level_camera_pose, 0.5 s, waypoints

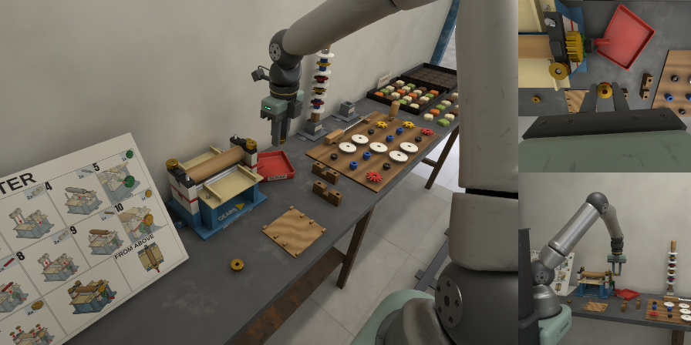R 63 401 651, 0 100 0, 65 0 76, 25. Base. Camera 569, 1 62 78, 100 -2 0
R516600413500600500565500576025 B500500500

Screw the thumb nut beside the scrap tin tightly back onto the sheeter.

R489593417500600500529500596000
